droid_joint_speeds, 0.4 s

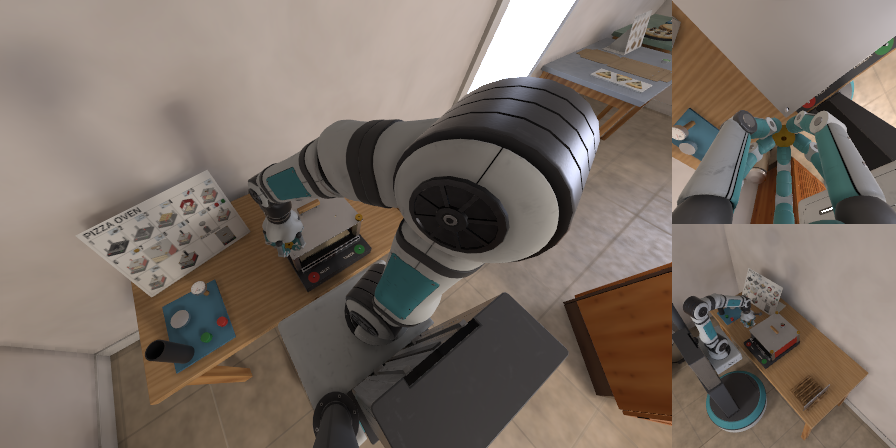R joints -17 -9 140 1 48 -161, 359 94 241, 0 1 -100, -100 6 0, 21, tips 0 -19 146, 18 -6 145, 11 15 145, -11 15 145, -18 -6 145. Torso joints 710. Base. Camera 0 149 845, 48 -30 -83, -53 -85 0

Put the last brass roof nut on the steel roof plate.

[0.03, 0.09, 0.04, -0.01, -0.12, -0.10, 0.96, 0.000, 0.000, 0.000, 0.000, 0.000, 0.000, 0.000, 0.000, 0.000, 0.000, 0.000, 0.000, 0.000, 0.000, 0.000, 0.000, 0.000, 0.000, 0.000]
